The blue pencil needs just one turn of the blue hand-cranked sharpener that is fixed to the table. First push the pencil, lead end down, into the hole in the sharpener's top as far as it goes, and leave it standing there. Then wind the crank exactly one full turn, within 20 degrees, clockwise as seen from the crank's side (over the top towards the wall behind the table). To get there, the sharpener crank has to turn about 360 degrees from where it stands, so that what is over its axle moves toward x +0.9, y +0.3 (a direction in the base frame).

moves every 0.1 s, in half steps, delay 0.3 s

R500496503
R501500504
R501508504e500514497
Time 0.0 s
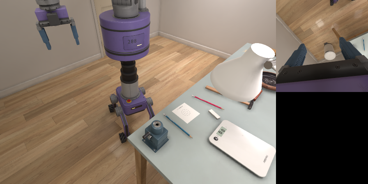C541 R427566394500600499593500538094e445467438

R503520503e500526497
R501532501e499538499
R500542503e497544497
R501546504e499548496
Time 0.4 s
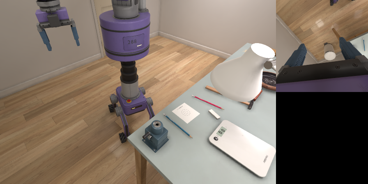C541 R427570394500600499593500538094e445470438

R501544504e499548496
R501544501e500548497
R501540501e499546499
R500538503e499544499
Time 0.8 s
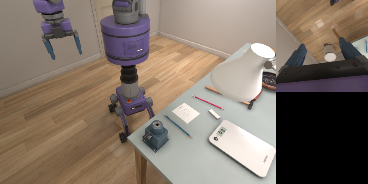C541 R427579395500600500593500538094e445479438

R500538503e499544499
R500540503e500544497
R503540503e500544497
R503538503e499544499
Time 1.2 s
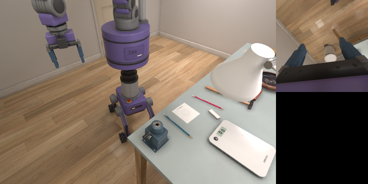C541 R427589394500600499593500538094e444489438

R500536503e499544499
R500538503e499544499
R500538503e500544497
R501540501e500544497
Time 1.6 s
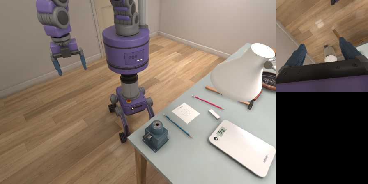C541 R427598394500600499593500538094e445498438

R501538501e499544499
R503534503e500542500
R501526504e501536501
R500512503e501522501
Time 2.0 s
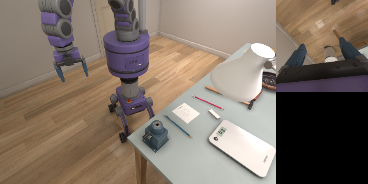C541 R427607394500600499593500538094e444507438

R500502503
hold
hold
hold
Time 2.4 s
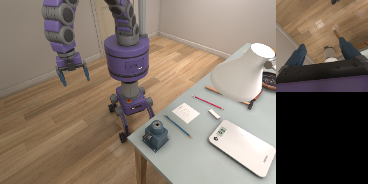C541 R427611394500600499593500538094e445512439

hold
R531502497500500500460
R562506488500498500460
R590512481500496500460
R603514480500496500460
